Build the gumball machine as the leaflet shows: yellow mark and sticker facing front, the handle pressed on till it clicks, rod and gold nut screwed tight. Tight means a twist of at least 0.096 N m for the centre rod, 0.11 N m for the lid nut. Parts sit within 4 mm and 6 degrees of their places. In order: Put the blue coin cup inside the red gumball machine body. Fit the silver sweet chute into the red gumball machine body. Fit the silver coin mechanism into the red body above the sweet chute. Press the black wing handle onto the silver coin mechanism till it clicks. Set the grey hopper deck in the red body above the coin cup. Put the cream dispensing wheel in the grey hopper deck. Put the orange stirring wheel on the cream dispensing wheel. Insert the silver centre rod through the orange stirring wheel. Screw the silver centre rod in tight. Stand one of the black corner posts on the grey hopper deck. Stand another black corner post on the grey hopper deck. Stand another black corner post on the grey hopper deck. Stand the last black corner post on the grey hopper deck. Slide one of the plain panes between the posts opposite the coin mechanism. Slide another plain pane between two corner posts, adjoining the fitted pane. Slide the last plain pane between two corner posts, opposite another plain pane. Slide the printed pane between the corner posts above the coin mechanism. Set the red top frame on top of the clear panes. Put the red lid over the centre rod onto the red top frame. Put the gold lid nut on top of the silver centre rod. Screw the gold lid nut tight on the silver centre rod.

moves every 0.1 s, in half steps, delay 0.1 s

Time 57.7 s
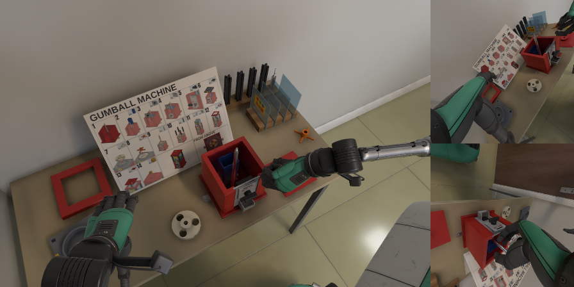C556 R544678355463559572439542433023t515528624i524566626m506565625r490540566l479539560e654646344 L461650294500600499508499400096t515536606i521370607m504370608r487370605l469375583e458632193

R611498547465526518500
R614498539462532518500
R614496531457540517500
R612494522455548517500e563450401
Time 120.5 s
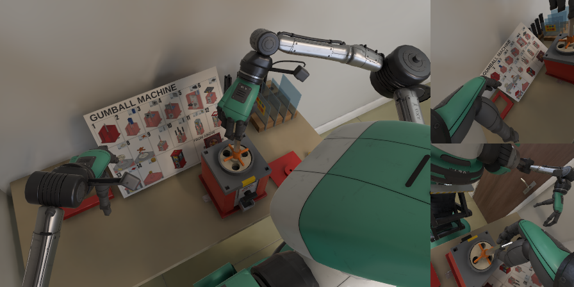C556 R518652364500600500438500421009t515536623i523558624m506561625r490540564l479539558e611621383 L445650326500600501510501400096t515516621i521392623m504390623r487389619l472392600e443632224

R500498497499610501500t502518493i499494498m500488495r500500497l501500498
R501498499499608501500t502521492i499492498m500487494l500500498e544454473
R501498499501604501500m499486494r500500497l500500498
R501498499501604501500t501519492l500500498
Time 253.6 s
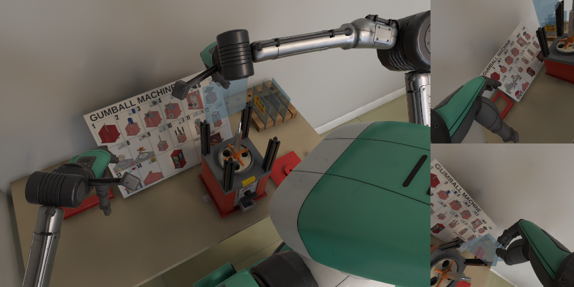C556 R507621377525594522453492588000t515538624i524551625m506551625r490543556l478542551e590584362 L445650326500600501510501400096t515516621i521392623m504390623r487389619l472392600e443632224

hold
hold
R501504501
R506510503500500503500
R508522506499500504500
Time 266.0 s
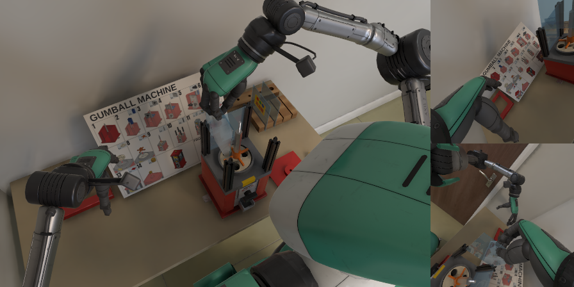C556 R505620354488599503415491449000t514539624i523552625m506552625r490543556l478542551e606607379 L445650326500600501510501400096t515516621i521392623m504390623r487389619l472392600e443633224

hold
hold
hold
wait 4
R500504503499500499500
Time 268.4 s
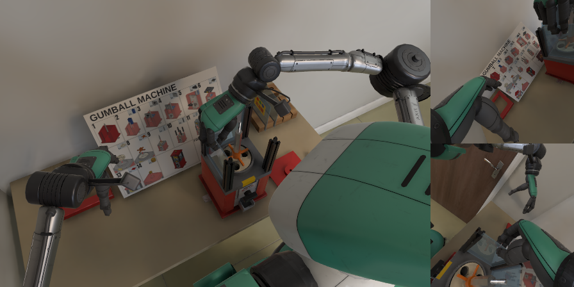C556 R503653356491600497414491449000t514539624i524552625m506552625r490543556l478542551e608620383 L445650326500600501510501400096t515516621i521392623m504390623r487389619l472392600e443633224

R501506499
hold
R500502500
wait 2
R500500500t500512496i499495498m500493496
Rt500504499i500498500m500497499
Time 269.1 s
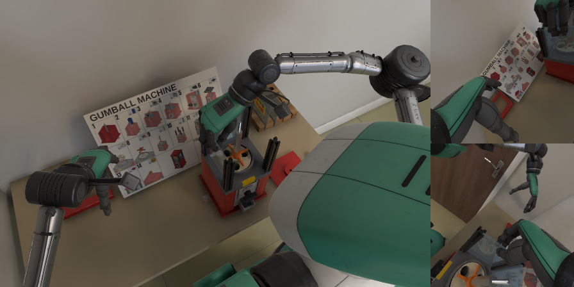C556 R503654356491600497414491449000t514539624i524552625m507552625r490543556l478542551e609621383 L445650326500600501510501400096t515516621i521392623m504390623r487389619l472392600e443633224

R500498500t500499500i500501500m500501500
Rt500499500i500501500
R500494500t500498500i500502500m500502500
R500486500t500498500i500503500m500502500
R497472508500502500500t500495500i500506500m500507500r500499501l500499501
R494462520500504500500t500490500i500512500m500513500r500499502l501497503
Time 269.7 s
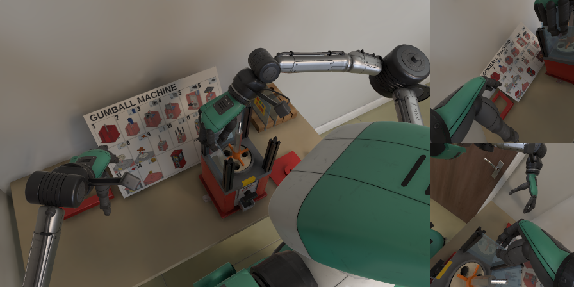C556 R503653356491600497414491449003t514536624i524555625m506554626r490543556l478542551e608620383 L445650326500600501510501400096t515516621i521392623m504390623r487389619l472392600e443633224

R486460539500506500500t500489500i500513500m500514500r500498506l501497504
R480464559500512500500r500499504l501499505
R482476579499524499500t501496500l500500504e494488497
R492488589497540497500r500498503l500500502e510484496
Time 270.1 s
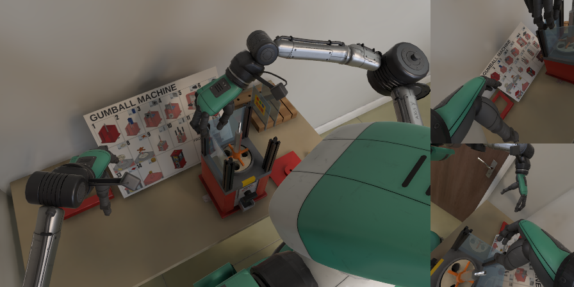C556 R500645364491600498412491454028t514525624i524568625m506568625r490541561l479539555e606619383 L445650326500600501510501400096t515516621i521392623m504390623r487389619l472392600e443633224

R509496589497556497500r500498503l500500502e533480493
R528500585497570497500r500499503e547478490
R539496579497580497500r500500502l500500502e557474486
R545500574497584497500e548470483
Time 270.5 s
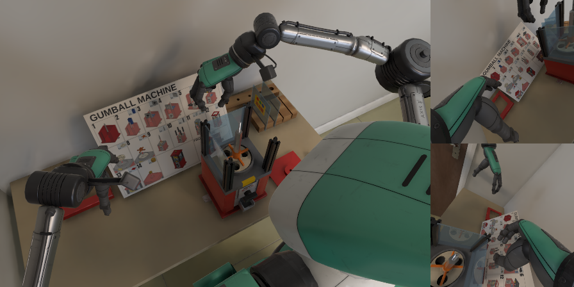C556 R502643382492600498401492490031t515524624i524569625m506570626r490539564l478539558e611615382 L445650326500600501510501400096t515516621i521392623m504390623r487389619l472392600e443632224

R545498574497586497500r500501501
R546498575499586496500r500501501
R546498575497586494500
R546500575497586497500e500472489
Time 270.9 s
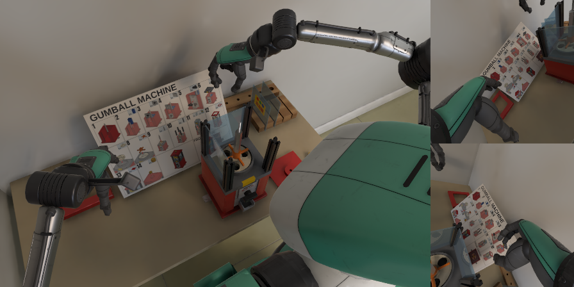C556 R511643398493600499413495549031t515524624i524569625m506570626r490540565l478539559e619609379 L445650326500600501510501400096t515516621i521392623m504390623r487389619l472392600e443632224

R546500575497586497500e490472490
R546500575499586496500e479474493
R545502574499586496500e466480497
R545502574499586496500e459482498
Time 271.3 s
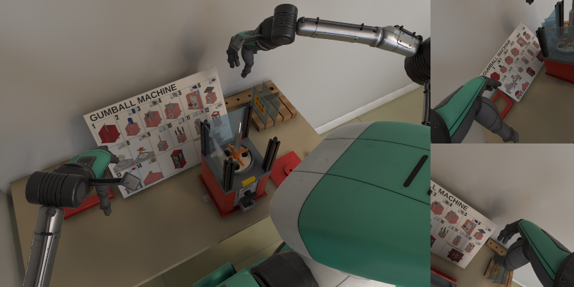C556 R521643414495600499457498590031t515524624i524569625m506570626r490540566l478539559e618604377 L445650326500600501510501400096t515516621i521392623m504390623r487389619l472392600e443632224

R549510570499586496500e455486500
R550520563499584496500
R553544551499580496500
R555566539499576496500
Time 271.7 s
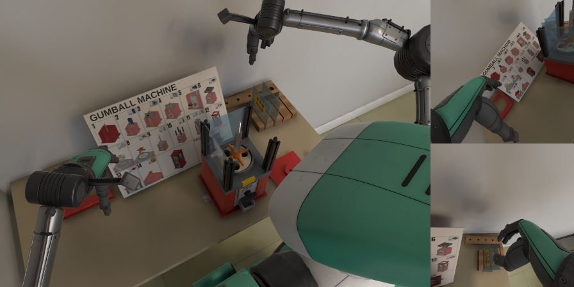C556 R531645429496600500517501598031t515524624i524569625m506570626r490540566l478539559e610602377 L445650326500600501510501400096t515516621i521392623m504390623r487389619l472392600e443633224

R558590527499570496500
R559604520500568494500e480534514
R558608513500564494500e482540515
R555604510500560497500e484542515
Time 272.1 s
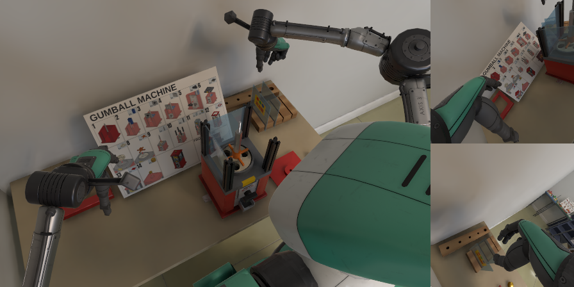C556 R543663435498600500564501577031t515524624i524569625m506570626r490540566l478539559e605608380 L445650326500600501510501400096t515516621i521392623m504390623r487389619l472392600e443633224

R545590509500550497500
R535574507500538497500
R521548504500522500500
R510528501500510500500
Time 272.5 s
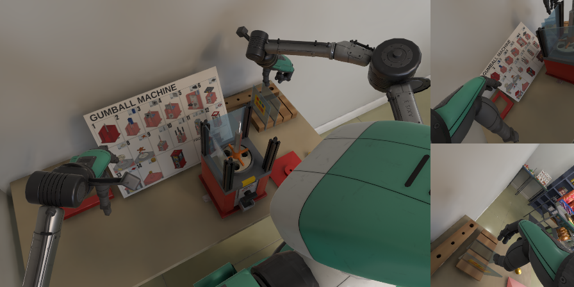C556 R553682437500600500588499548031t515524624i524569625m506570626r490540566l478539559e602616382 L445650326500600501510501400096t515516621i521392623m504390623r487389619l472392600e443632224

R503510500
hold
R500500500
R500500500
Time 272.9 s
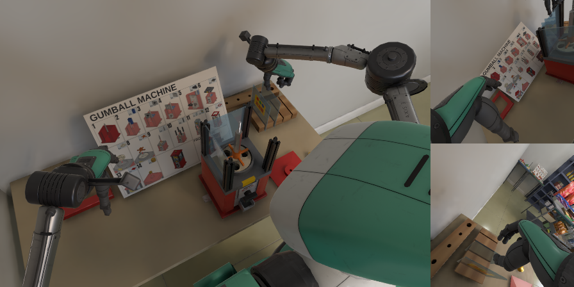C556 R554686438501600500590499544031t515524624i524569625m506570626r490540566l478539559e602618383 L445650326500600501510501400096t515516621i521392623m504390623r487389619l472392600e443632224

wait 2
R499504499t500505500i500495500m500494500
R497510497501500499500
R496520499t500505500i500495500m500494500
R496528499500500497500t500505500i500495500m500494500
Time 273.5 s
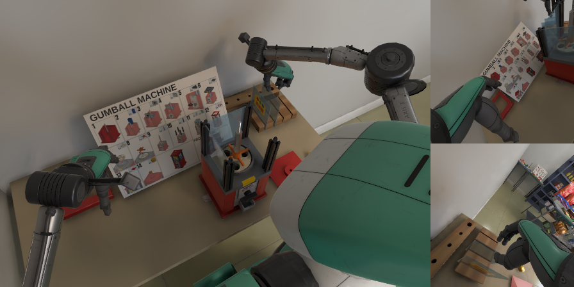C556 R554687437501600501590499544022t515528624i524565625m506564626r490540566l478539559e601619383 L445650326500600501510501400096t515516621i521392623m504390623r487389619l472392600e443632224

R497530497500500497500i500495500m500494500
R500528497t500504500i500495500m500494500
R500520500501500499500t500504500i500495500m500494500
R500514500t500505500i500495500m500494500e494502500
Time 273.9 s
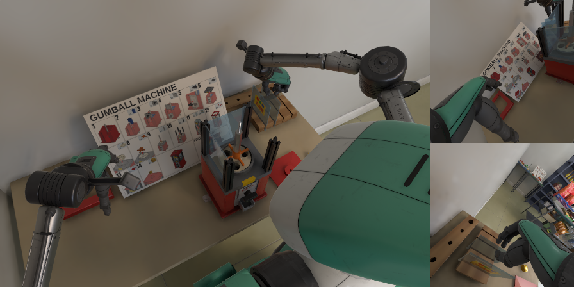C556 R553693437503600501590497544011t515533624i524559625m506558626r490540566l478539559e599622384 L445650326500600501510501400096t515516621i521392623m504390623r487389619l472392600e443632224

Rt500505500i500495500m500494500e494498500
Rt500505500i500494500
Rt500505500i499495500m500498499
Rt500506498i499498499m500496498
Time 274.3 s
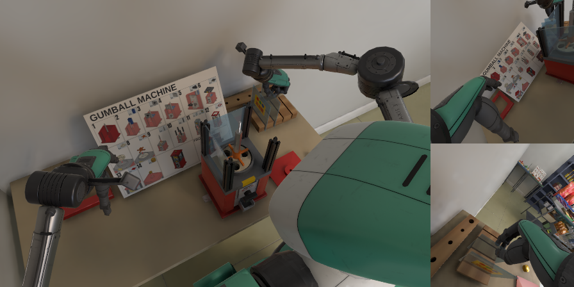C556 R553695437503600501590497544001t515537625i524553626m507553626r490540566l478539559e599622384 L445650326500600501510501400096t515516621i521392623m504390623r487389619l472392600e443632224

Rt501512495i498496497m499493496r500500497l501500498
R500492500t501517493i498494496m499490495
R500484500l501501497
R500472500i499493498m499490495r500500497
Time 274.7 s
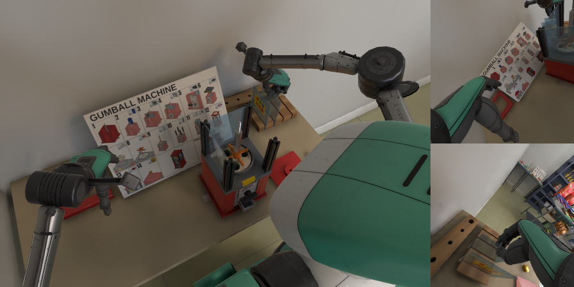C556 R553694437503600501590497544000t515539624i523552625m507552626r491540563l479539557e599622384 L445650326500600501510501400096t515516621i521392623m504390623r487389619l472392600e443632224

R500460497l500500498
R501444496r500500497l500500498
R503430494
R506412489r499500497l500501498e516458490 Le499500501
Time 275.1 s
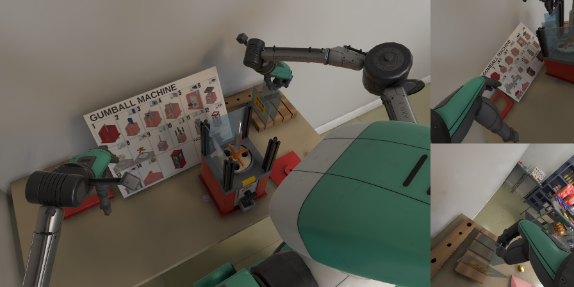C556 R553685437503600502590497544000t515539624i524552625m507551626r491540560l479540555e600619383 L445650326500600501510501400096t515516621i521392623m504390623r487389619l472392600e443632224

R506398483500498500500e520452486
R509386477e524448482
R511378475500496500500r500501498l500501498e526450480
R511374475499496501500e520442475
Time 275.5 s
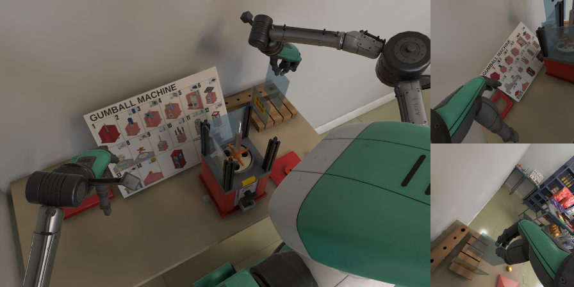C556 R555663433503600502589497546000t515539624i524552625m507551626r490540558l478541553e604610380 L445650326500600501510501400096t515516621i521392623m504390623r487389619l472392600e443633224

R513374473e512436469
R510372473500498500500r500502499e506438466
R510374473500496500500e503438460
R509380472499492501500e503436455
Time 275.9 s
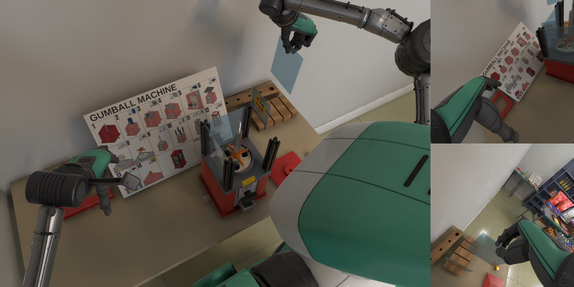C556 R557636428502600502588498548000t515539624i524552625m507551626r490542556l478542551e608597374 L445650326500600501510501400096t515516621i521392623m504390623r487389619l472392600e443632224

R509388469500486500500e506438452
R505412462500470500500e523454458
R498436455500454500500
R492466446499438501500
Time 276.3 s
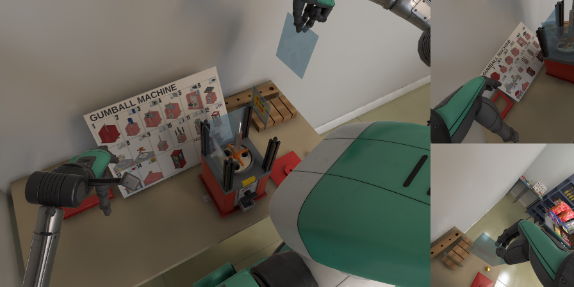C556 R558616420501600502579498561000t515539624i524552625m507551626r490543556l478542551e610585365 L445650326500600501510501400096t515516621i521392623m504390623r487389619l472392600e443632224

R486484441500424503500
R483496438500416503500
R482498436501414501500
R481498435501412501500e568546509
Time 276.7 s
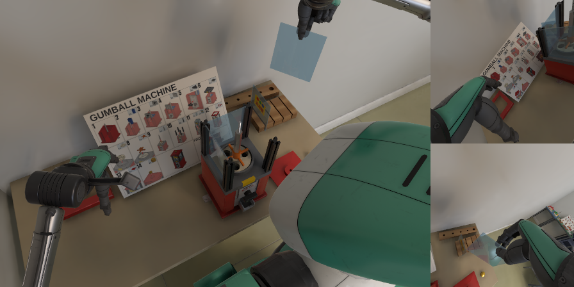C556 R555612408499600502535498594000t515539624i524552625m507551626r490543556l478542551e625586362 L445650326500600501510501400096t515516621i521392623m504390623r487389619l472392600e443633224

R479498436500412503500e559558517
R481500438500412503500e551560517
R483500438501412501500e542558514
R482500436501412501500e535554513
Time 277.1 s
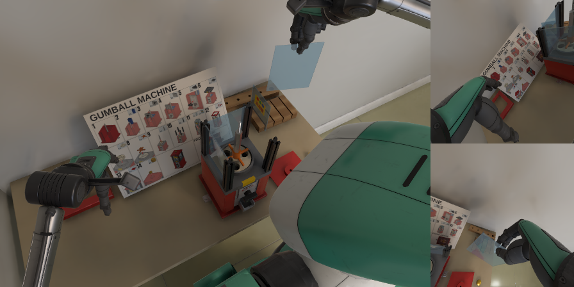C556 R551612395497600503472496596000t515539624i524552625m507551626r490543556l478542551e637596364 L445650326500600501510501400096t515516621i521392623m504390623r487389619l472392600e443632224

R482500436501412501500
R482500436503412503500
R482502439503414503500
R476500448501414501500
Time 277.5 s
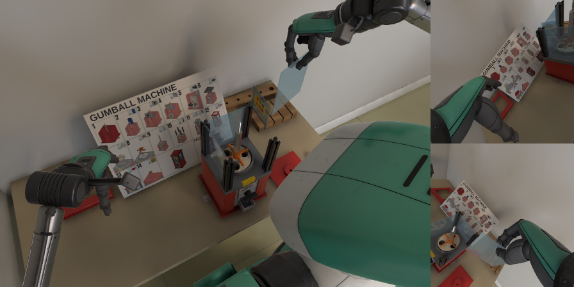C556 R547612381494600504421493561000t515539624i524552625m507551626r490543556l478542551e644606366 L445650326500600501510501400096t515516621i521392623m504390623r487389619l472392600e443632224

R471500456501412501500e490512513
R463500466503412503500e476506518
R461502474504414501500e462504527
R459504484504418501500e447502532
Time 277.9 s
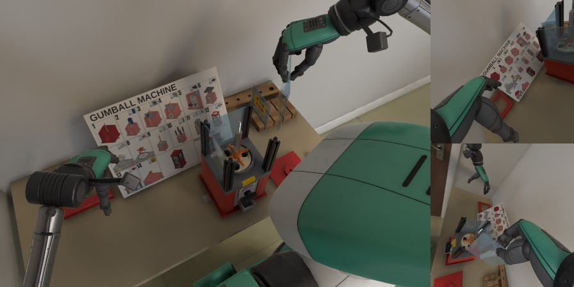C556 R541612372492600504400492503000t515539624i524552625m507551626r490543556l478542551e642609368 L445650326500600501510501400096t515516621i521392623m504390623r487389619l472392600e443633224

R462508490503426503500e446504531
R470514493501444501500e456506524
R480516494501462501500
R490514496501478501500
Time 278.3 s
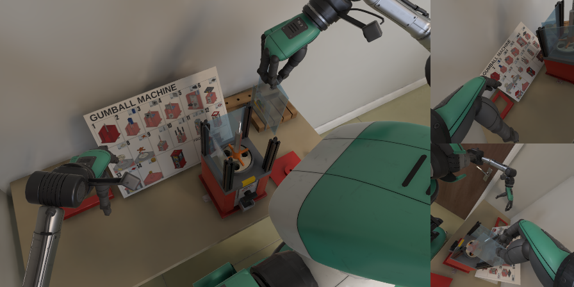C556 R534615370490599503410492457000t515539624i524552625m507551626r490543556l478542551e632609374 L445650326500600501510501400096t515516621i521392623m504390623r487389619l472392600e443633224

R496510499
R500506500
hold
hold
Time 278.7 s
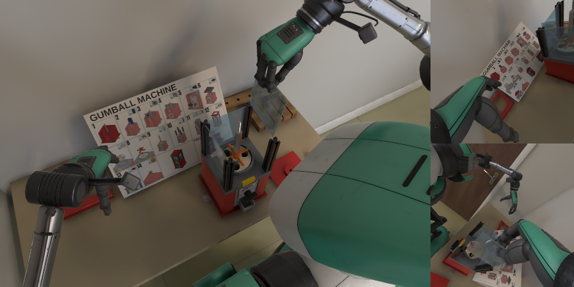C556 R533616370489599503413492451000t515539624i524552625m507551626r490543556l478542551e630610376 L445650326500600501510501400096t515516621i521392623m504390623r487389619l472392600e443633224

hold
R499502499500498500500
R499504499499496499500
R499508499499494499500
R500508500
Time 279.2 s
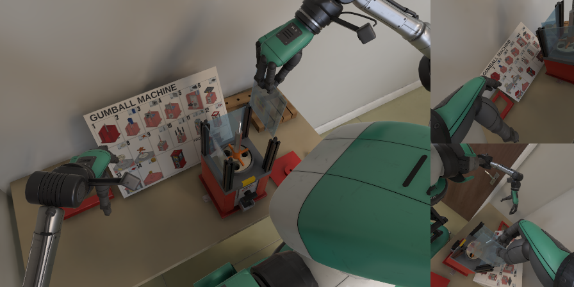C556 R533617370490599502414492449000t515539624i524552625m507551626r490543556l478542551e630611376 L445650326500600501510501400096t515516621i521392623m504390623r487389619l472392600e443633224

R500508497
R501506496t502516494i498495498m499490495
R503508494
R503508494
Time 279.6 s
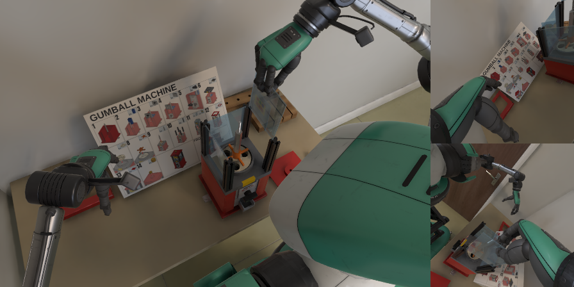C556 R533619369490599502415492448000t516539624i524552625m507551626r490543556l478542551e630611376 L445650326500600501510501400096t515516621i521392623m504390623r487389619l472392600e443633224

R501508499
R500506503
R499506504
R497506503499500499500
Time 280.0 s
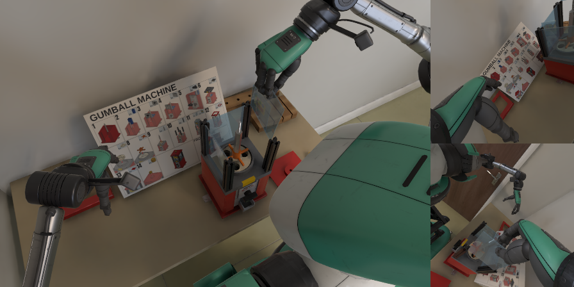C556 R533621369489599502415492448000t516539624i523553625m508550625r490543556l478542551e630612376 L445650326500600501510501400096t515516621i521392623m504390623r487389619l472392600e443633224

R499504501
hold
hold
R500506503
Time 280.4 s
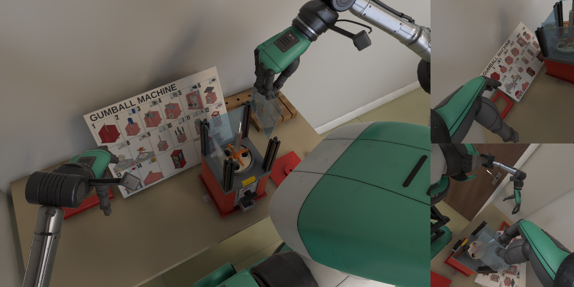C556 R532621369490599501415492448000t516539624i523553626m508550625r490543556l478542551e630612376 L445650326500600501510501400096t515516621i521392623m504390623r487389619l472392600e443633224

R497512506497500500500
R496524510496500499500
R496536513494502497500t499516494i499493497
R496548513494502497500e507514501
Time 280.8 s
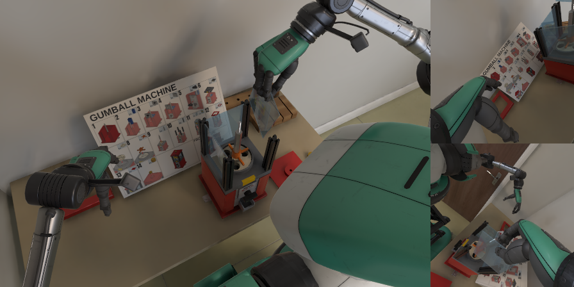C556 R532624370491600500415492448000t518539624i523554626m508550625r490543556l478542551e630613377 L445650326500600501510501400096t515516621i521392623m504390623r487389619l472392600e443632224

R496550510496500499500e508512500
R499548501
R500550497
R500550497
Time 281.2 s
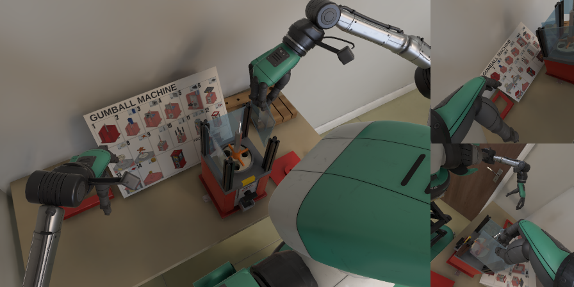C556 R531635372492600497414492449000t517539624i524554625m508550625r490543556l478542551e632616377 L445650326500600501510501400096t515516621i521392623m504390623r487389619l472392600e443633224

R500552500
R499550501
R499548501
R499544499t497515494
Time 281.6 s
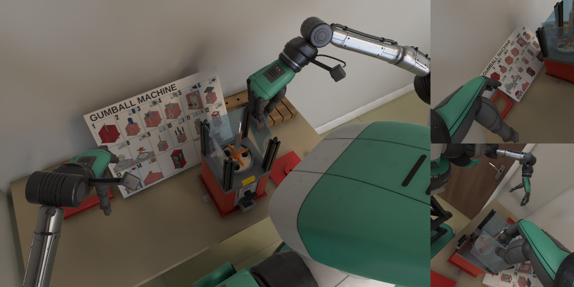C556 R531646372492600497414492449000t517539624i524554625m508550625r490543556l478542551e634621377 L445650326500600501510501400096t515516621i521392623m504390623r487389619l472392600e443633224

R500538497
R500528497
R500520500e504502499
R500512500e501498499
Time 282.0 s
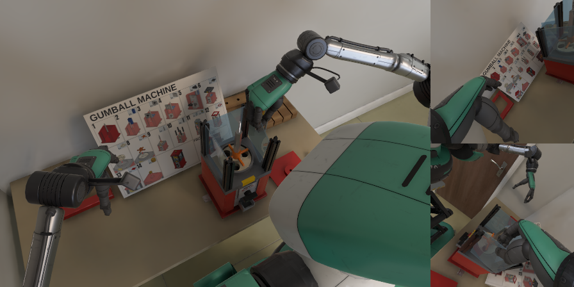C556 R531653372491600497414491449000t517539624i524553625m508550625r490543556l478542551e635624377 L445650326500600501510501400096t515516621i521392623m504390623r487389619l472392600e443633224

R501512499e504500499
hold
R501512499
hold
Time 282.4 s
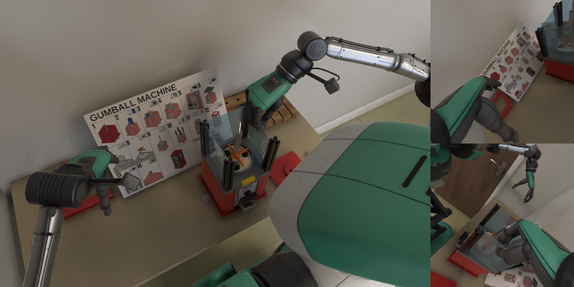C556 R531653372491600498414491449000t516539624i524553625m508550625r490543556l478542551e635623377 L445650326500600501510501400096t515516621i521392623m504390623r487389619l472392600e443633224

hold
R501506496499502499500
R501498496
R501484499499504499500
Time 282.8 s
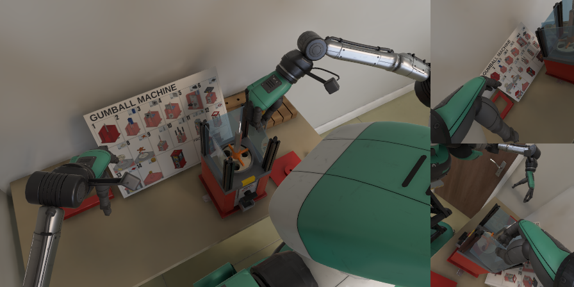C556 R531653372491600497414491450000t516539624i524553625m508550625r490543556l478542551e635623377 L445650326500600501510501400096t515516621i521392623m504390623r487389619l472392600e443633224

R501464499500506500500
R501444499
R501434499500502500500
R500432500
